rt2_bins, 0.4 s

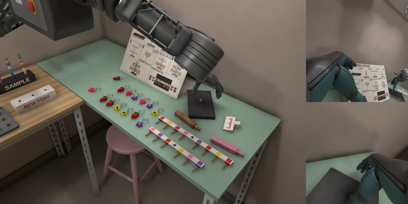R 447 -388 75, 10 11 -99, 63 -78 -2, 90, tips 15 -6 124, 21 99 126, 4 99 126, -12 99 122. L 242 253 311, 15 -84 -52, -92 7 -38, 96, tips 15 12 123, 21 -106 124, 4 -106 125, -13 -107 122. Base. Camera -384 -845 724, 57 55 -61, 69 -72 0

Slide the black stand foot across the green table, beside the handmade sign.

0 76 114 126 79 117 123 16 128 128 128 128 128 128 128 128 128 128 128 128 128 128 128 128 128 128 0 128 128 128 128 128 128 128 128 128 128 128 128 128 128 128
